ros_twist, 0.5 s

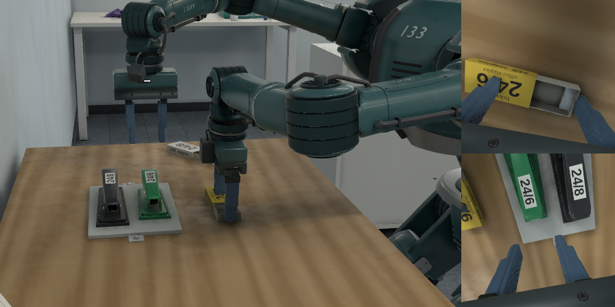R 537 -123 115, 0 -1 -100, 100 0 0, 42. L 410 -12 24, 0 -10 -100, 0 100 -10, 93. Base. Camera 613 1060 445, -18 -94 -29, -98 19 1

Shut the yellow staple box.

right_twist: {linear: {x: 0.000, y: 0.000, z: 0.000}, angular: {x: 0.00, y: 0.00, z: 0.00}}
right_gripper: {position: 0.042}
left_twist: {linear: {x: -0.001, y: -0.032, z: 0.001}, angular: {x: 0.01, y: -0.01, z: 0.00}}
left_gripper: {position: 0.043}
cmd_vel: {linear: {x: 0.000, y: 0.000}, angular: {z: 0.000}}
